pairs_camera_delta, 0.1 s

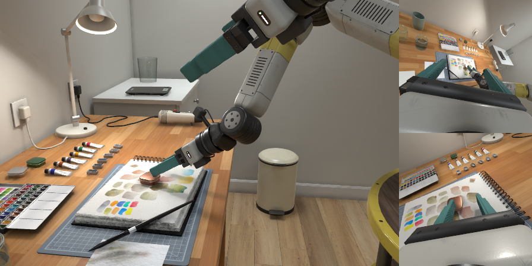R -101 91 991, -76 41 50, 42 -26 87, 60. L 20 -119 517, -58 28 76, 50 -61 61, 110. Camera 445, 0 -95 -30

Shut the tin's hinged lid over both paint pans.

R: position x=+6 y=-11 z=-5 rotation rx=-0.6 ry=+0.8 rz=-2.5 grip=+18 | L: position x=+0 y=+0 z=+1
